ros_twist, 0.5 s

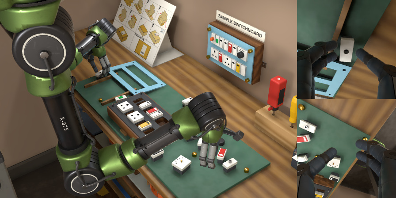R 459 -310 165, 0 1 -100, -84 -54 0, 33, tips 0 -26 145, 12 24 147, -12 24 146. L 495 491 52, 0 0 -100, -29 96 0, 32, tips 0 25 145, 12 -24 147, -12 -24 147. Base. Camera -122 -948 1006, 41 69 -59, 84 -55 -6

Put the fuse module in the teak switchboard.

right_twist: {linear: {x: 0.000, y: 0.000, z: 0.000}, angular: {x: 0.00, y: 0.00, z: 0.00}}
right_gripper: {position: 0.033}
right_thumb: {thumb_x: 0.000, thumb_y: 0.000, thumb_z: 0.000}
right_index: {index_x: 0.000, index_y: 0.000, index_z: 0.000}
right_middle: {middle_x: 0.000, middle_y: 0.000, middle_z: 0.000}
left_twist: {linear: {x: 0.000, y: -0.001, z: -0.003}, angular: {x: 0.00, y: 0.00, z: 0.00}}
left_gripper: {position: 0.004}
left_thumb: {thumb_x: 0.000, thumb_y: -0.011, thumb_z: 0.000}
left_index: {index_x: 0.000, index_y: 0.010, index_z: 0.000}
left_middle: {middle_x: 0.000, middle_y: 0.010, middle_z: 0.000}
cmd_vel: {linear: {x: 0.000, y: 0.000}, angular: {z: 0.000}}
